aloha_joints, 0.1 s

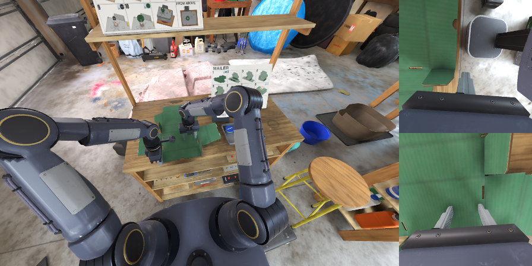R joints -12 57 8 79 -32 55 38, 542 -55 895, 0 0 -100, -1 -100 0, 59. L joints 2 38 21 110 -35 56 -47, 384 121 927, -17 0 -98, -98 1 17, 0. Torso joints 554. Base. Head -12 52. Camera 44 -15 1561, 61 -12 -78, -20 -98 0
[0.038, 0.669, 0.358, 1.916, -0.614, 0.975, -0.820, 0.00, -0.202, 0.997, 0.137, 1.374, -0.563, 0.956, 0.661, 0.54, 0.554, 0.000, 0.000, 0.000, -0.202, 0.902]

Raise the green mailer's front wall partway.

[0.054, 0.697, 0.369, 1.885, -0.631, 0.985, -0.821, 0.00, -0.195, 1.023, 0.130, 1.375, -0.569, 0.929, 0.663, 0.54, 0.553, 0.000, 0.000, 0.000, -0.202, 0.901]
